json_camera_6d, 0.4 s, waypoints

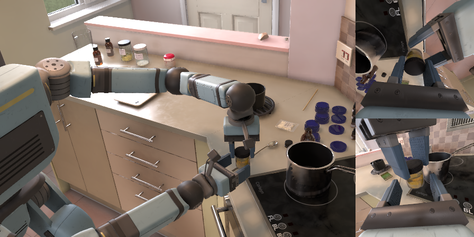R 169 136 1089, 80 -39 46, 59 36 -72, 66. L 184 92 1079, 12 85 51, -98 3 18, 43. Camera 833, -11 -85 -52
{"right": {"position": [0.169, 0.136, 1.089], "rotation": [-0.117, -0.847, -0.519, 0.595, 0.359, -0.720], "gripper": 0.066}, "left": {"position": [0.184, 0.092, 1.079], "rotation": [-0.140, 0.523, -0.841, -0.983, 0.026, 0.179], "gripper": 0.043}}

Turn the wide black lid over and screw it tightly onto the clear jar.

{"right": {"position": [0.191, 0.125, 1.102], "rotation": [-0.125, -0.854, -0.505, 0.593, 0.344, -0.728], "gripper": 0.066}, "left": {"position": [0.183, 0.092, 1.079], "rotation": [-0.143, 0.523, -0.840, -0.983, 0.024, 0.183], "gripper": 0.035}}
